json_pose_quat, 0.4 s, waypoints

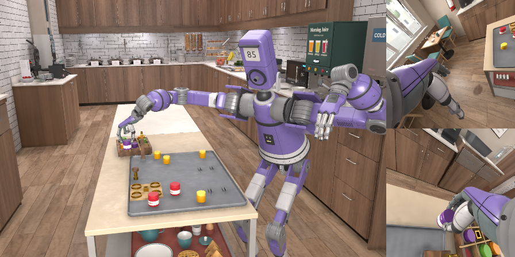R 516 -564 117, 0 0 -100, 48 -88 0, 33, tips 15 22 124, 24 70 125, 6 70 126, -10 43 56. L 389 392 300, 0 0 -100, -100 0 0, 96, tips 15 12 123, 21 -106 124, 4 -106 125, -13 -107 122. Base. Camera 1536 770 632, -73 -63 -27, -65 76 -2
{"right": {"position": [0.516, -0.564, 0.117], "rotation": [0.001, -0.969, -0.245, -0.001], "gripper": 0.033, "thumb": [0.015, 0.022, 0.124], "index": [0.024, 0.070, 0.125], "middle": [0.006, 0.070, 0.126], "ring": [-0.010, 0.043, 0.056]}, "left": {"position": [0.389, 0.392, 0.300], "rotation": [0.000, 0.707, -0.707, 0.000], "gripper": 0.096, "thumb": [0.015, 0.012, 0.123], "index": [0.021, -0.106, 0.124], "middle": [0.004, -0.106, 0.125], "ring": [-0.013, -0.107, 0.122]}, "base": [0.000, 0.000, 0.000]}

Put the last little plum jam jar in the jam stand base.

{"right": {"position": [0.465, -0.655, 0.122], "rotation": [-0.002, -0.981, -0.195, 0.002], "gripper": 0.018, "thumb": [0.017, 0.042, 0.119], "index": [0.023, 0.060, 0.123], "middle": [0.006, 0.060, 0.122], "ring": [-0.010, 0.042, 0.057]}, "left": {"position": [0.388, 0.392, 0.300]}}
